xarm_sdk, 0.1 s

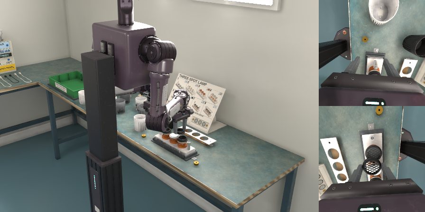R 347 -61 127, 0 0 -100, -100 -1 0, 56. L 317 138 131, 0 0 -100, 100 1 0, 71. Base. Camera -853 -1308 1018, 59 70 -40, 77 -64 0
right.set_servo_cartesian([347.1, -61.2, 126.6, -179.8, 0.2, -89.6])
right.set_gripper_position(435)
left.set_servo_cartesian([316.8, 137.6, 130.6, -179.8, 0.1, 90.8])
left.set_gripper_position(547)
base.move(0.0, 0.0, 0.0)

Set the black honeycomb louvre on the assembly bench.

right.set_servo_cartesian([360.6, -108.2, 129.9, -179.8, 0.1, -89.7])
right.set_gripper_position(372)
left.set_servo_cartesian([323.7, 83.8, 130.3, -179.9, 0.2, 90.8])
